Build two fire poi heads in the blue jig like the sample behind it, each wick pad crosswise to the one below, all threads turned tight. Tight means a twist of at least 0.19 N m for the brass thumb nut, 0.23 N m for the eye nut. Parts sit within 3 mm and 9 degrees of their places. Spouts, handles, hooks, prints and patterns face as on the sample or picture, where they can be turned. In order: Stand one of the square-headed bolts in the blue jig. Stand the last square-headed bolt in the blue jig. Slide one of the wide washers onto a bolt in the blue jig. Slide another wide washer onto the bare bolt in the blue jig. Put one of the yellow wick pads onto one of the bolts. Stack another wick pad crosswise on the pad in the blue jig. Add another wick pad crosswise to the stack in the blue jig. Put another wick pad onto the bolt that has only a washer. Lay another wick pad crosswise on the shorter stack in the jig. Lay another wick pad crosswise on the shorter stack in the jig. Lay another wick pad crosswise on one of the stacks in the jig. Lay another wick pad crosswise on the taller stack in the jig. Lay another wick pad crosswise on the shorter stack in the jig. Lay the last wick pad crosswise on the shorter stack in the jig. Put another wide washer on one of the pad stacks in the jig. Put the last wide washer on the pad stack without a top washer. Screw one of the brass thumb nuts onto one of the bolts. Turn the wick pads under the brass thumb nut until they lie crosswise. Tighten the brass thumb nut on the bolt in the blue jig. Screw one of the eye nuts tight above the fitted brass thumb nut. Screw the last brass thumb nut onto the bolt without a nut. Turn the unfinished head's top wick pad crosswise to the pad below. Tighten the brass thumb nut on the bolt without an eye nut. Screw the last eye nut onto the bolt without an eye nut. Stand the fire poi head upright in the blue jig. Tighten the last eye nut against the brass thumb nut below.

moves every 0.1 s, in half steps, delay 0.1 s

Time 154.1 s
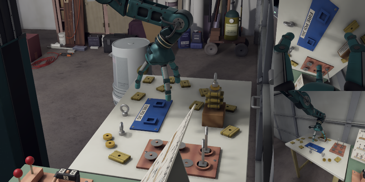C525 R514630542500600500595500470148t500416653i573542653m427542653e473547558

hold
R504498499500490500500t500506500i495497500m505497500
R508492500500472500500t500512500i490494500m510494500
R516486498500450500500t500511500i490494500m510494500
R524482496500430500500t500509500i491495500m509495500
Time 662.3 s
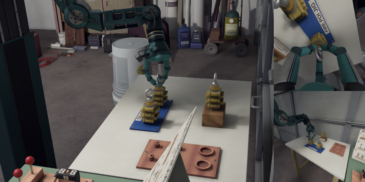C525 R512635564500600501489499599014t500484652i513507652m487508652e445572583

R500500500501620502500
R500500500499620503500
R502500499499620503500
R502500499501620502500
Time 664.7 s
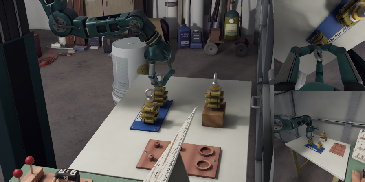C525 R513635564500600501400500504014t500484652i513507651m487507652e430578578

Ri490492494m510491494
Rt500506498i494495497m506495497
R500500500500498500500t500501500i499499500m501499500
R500500500500494500500t500499500i501500500m499500500
R500500500500488500500t500499500i501501500m499501500
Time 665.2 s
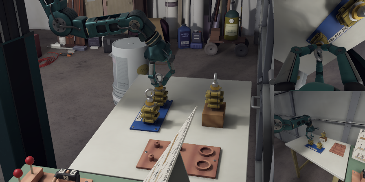C525 R513635564500600501400500504015t500483652i513508652m487508652e430578578

R500500500500470500500t500498499i501501499m498501499
R500502500500436500500t500498499i502501499m498501499
R499502498500408500500t500496500i503502500m497502500
R499500498500394500500t500498500
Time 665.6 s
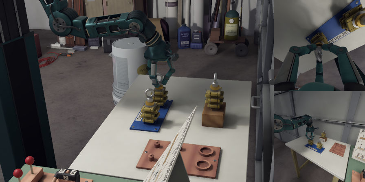C525 R512635564500600501402500479020t500481652i515509651m485509652e431577577

R502498499500388500500
R504498498502386499500t500499500i502501500m498501500
R504500498502386499500m498501500
R502500499502386499500i502501501
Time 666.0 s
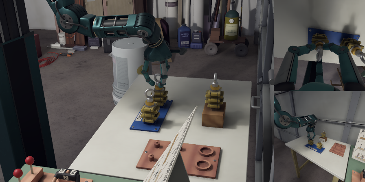C525 R512635564499600500447500415025t500479652i518510652m482510652e441573571

R500500500502386499500t500499501
R500498500500386500500m499501501
R501498502500386500500
R501498502500386500500
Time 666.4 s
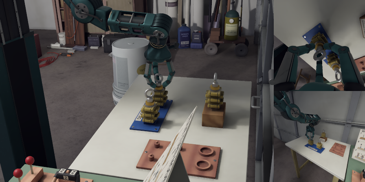C525 R512635564500600500527500404029t500477652i520511653m481511652e456563567

R501500502500386500500
R501500502500386500500
R499500503500384500500
R498500501500386500500
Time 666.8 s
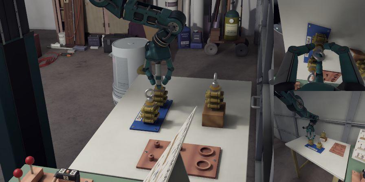C525 R513635564500600500589500455029t500477653i520511653m480512653e470550569

R498500501500386500500
R498500501500386500500
R498500501500386500500
R500500500500386500500
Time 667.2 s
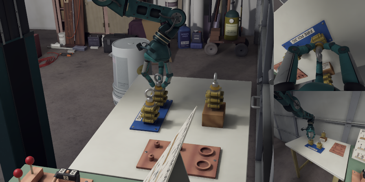C525 R513635564500600501593499536029t500477653i520511653m480512653e468554577

R498500501500386500500
R498500501499386498500
R498500501499386498500
R497500499499386498500
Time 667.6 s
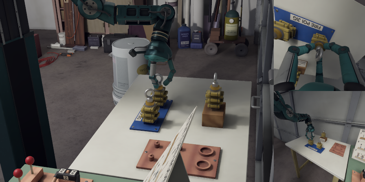C525 R513635564500600501526499597029t500477653i520511653m480512653e450569583

R497500499499390498500
R497502499500406500500
R500500500500430500500
R502500499499462498500
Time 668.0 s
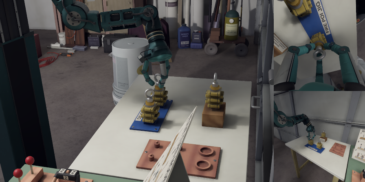C525 R512635564499600501460499591029t500477653i520511653m480512653e440574582

hold
hold
Rt500501500i499499500m501499500
Rt500506500i495497500m505497500
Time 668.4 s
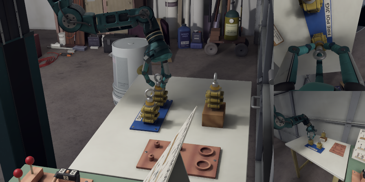C525 R513635564500600500445500583029t500477653i520511653m480512653e437576582

hold
Rt500506500i495497500m505497500
Rt500506500i495497500m505497500
Rt500501500i495497500m505497500
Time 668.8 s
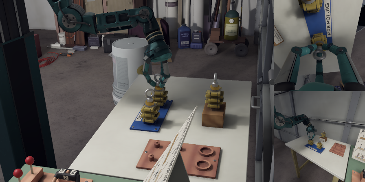C525 R513635564500600500445500584018t500483653i515509653m485509653e437576582

Rt500502499i498499499m502499499
Rt500506497i493496496m507496496
Rt500511495i488493493m512493493
Rt500513494i485491491m514492491
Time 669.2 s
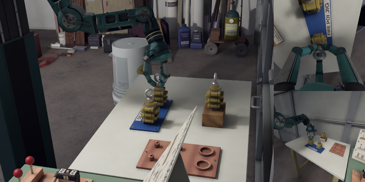C525 R513635564500600500445500584015t500484653i514508653m487508653e437576582

hold
R500500500500518500500
R500500500500546500500
R501500502500578500500
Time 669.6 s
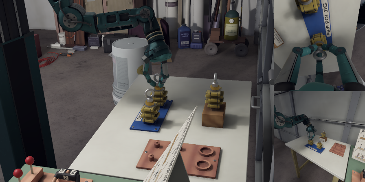C525 R512635564500600500453499588014t500486652i515508653m487508652e438575582

R501502502500602500500t500510495i483490490m513493493
R500502500500616500500i485491491
R500502500500620500500
R500502500501622502500
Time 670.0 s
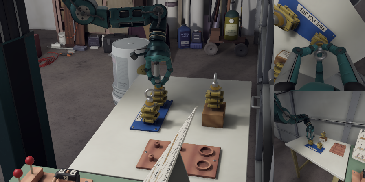C525 R512635564501600501536499593013t500486652i514508652m487507652e453567582

R500500500501622502500
R500500500501620502500
R500500500501620502500
R499500498501620502500
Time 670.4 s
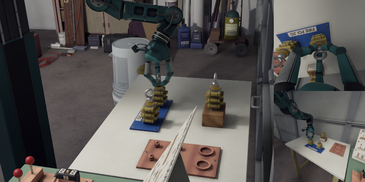C525 R513635565501600501591499542013t500486652i514508652m487507652e464557579

R499500498501620502500
R499500498501620502500
R499502498501620502500
R500502500500622500500
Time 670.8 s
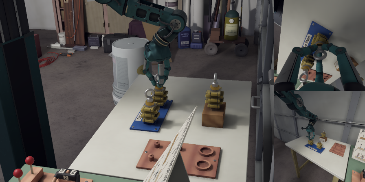C525 R513635564500600500590500457013t500486652i514508652m487507652e471549570

R498502501500620500500
R497502499500620500500i485491492m513494494
R499502498500622500500m513494494
R500502500500622500500m513494493
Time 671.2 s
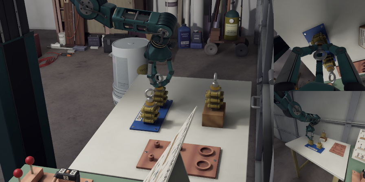C525 R512635564499600500525500403014t500486652i514508652m487507652e458561567

R498502501500620500500m513494493
R498502501499620498500m513494493
R497502499499622498500m514494493
R498502501500620500500i485491492m514494493
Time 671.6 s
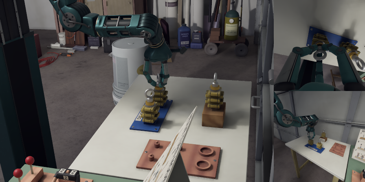C525 R512635564499600500442500419014t500486652i514508652m487507652e442572570

R498502501498618501500m514494493
R498502501497606499500m514494493
R498502501497588499500i485491492m514494493
R500502500499562498500i485491492m514494493
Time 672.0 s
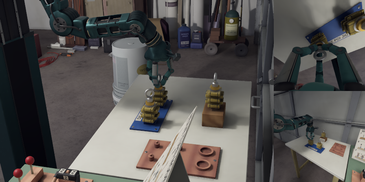C525 R512635564500600501400500493013t500486652i514508652m487507652e431578577

R500502500499530498500i485491492m514494493
Ri485491492m514494493
Rm514494493
Ri485491492m514495493
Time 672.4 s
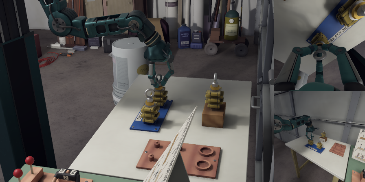C525 R513635564501600501400501506013t500486652i514508652m487507652e430578578

Rt500505498i492495497m507497497
R500502500498498501500t500499500i499500500m501500500
R498502501498492501500i501500500m499500500
R497502499500486500500t500499500i502501500m498501500
R499502498501464502500t500498500i502501500m498501500
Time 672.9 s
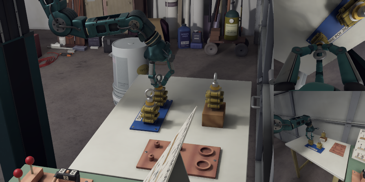C525 R512635565500600500400500502016t500484653i515508652m486508653e430578578

R499502498501430502500t500498500i502501500m498501500
R501500497500404500500t500493500i505503500m495503500
R502500499499390498500t500493499i504502500
R502498499501386497500t500494499
